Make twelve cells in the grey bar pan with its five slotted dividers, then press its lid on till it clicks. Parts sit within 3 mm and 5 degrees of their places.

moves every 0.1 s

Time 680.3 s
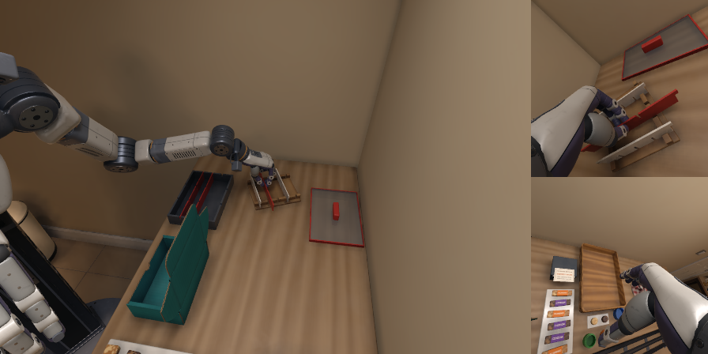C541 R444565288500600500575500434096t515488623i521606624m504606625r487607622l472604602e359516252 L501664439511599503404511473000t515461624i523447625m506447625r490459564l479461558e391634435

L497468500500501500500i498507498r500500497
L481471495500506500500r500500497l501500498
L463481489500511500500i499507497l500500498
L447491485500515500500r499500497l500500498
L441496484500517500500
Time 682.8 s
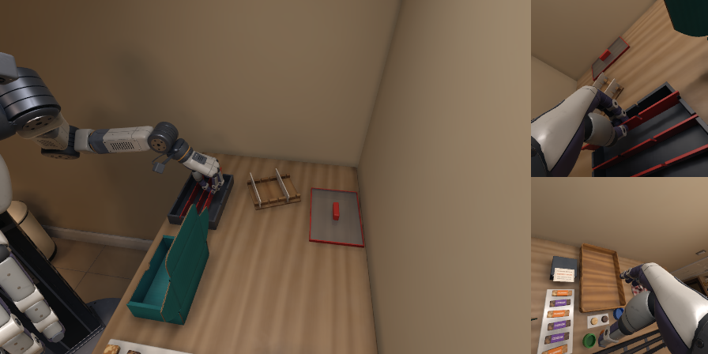C541 R444565288500600500575500434096t515488623i521606624m504606625r487607622l472604602e359516252 L458662426510599505401509514000t515461624i524448625m507447625r490457556l478458551e349623437

L500505499498500500500
L500506500496500500500
L500506501494500501500
L500506501494500501500
L500507502494500501500t503487495i499505498m499507496
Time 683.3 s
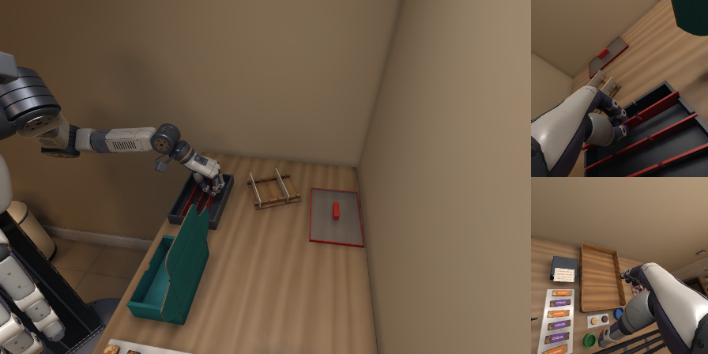C541 R444565288500600500575500434096t515488623i521606624m504606625r487607622l472604602e359516252 L458665426509600497401509514000t515461624i524448625m507447625r490457556l478458551e349623437

L500507501496500501500
L500506500
L500506499502500499500
L500507498505500499500
L500505498
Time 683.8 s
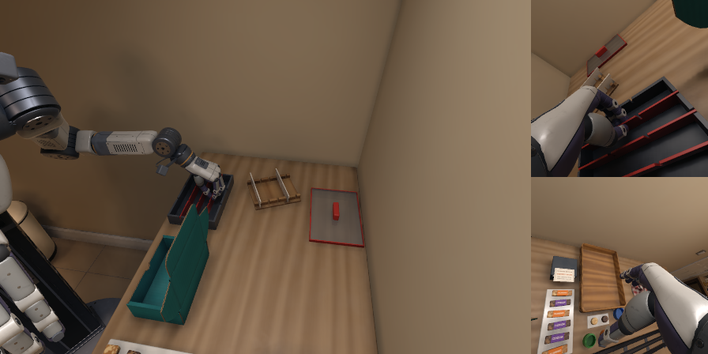C541 R444565288500600500575500434096t515488623i521606624m504606625r487607622l472604602e359516252 L458668426509600499401509514000t515460624i524447625m506447625r490457556l478458551e348623437

L500502499502500500500
hold
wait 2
Lt501494498i499503499m500503499
Lt501500500i500501500m500501500
Lt500502500i500498500m500498500
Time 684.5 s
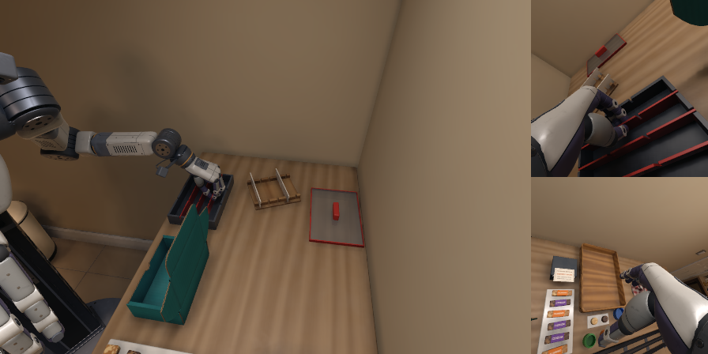C541 R444565288500600500575500434096t515488623i521606624m504606625r487607622l472604602e359516252 L458668426509600499401509514000t515461624i524447625m506447625r490457556l478458551e348624436

Lt500504500i500495500m500496500
Lt500510500i502486501m500489500r500501502l500501501
Lt500510500i500489500m500489500r501503503l501503503
Lt500506500m500493500r500502506l501502505
Lr500501504
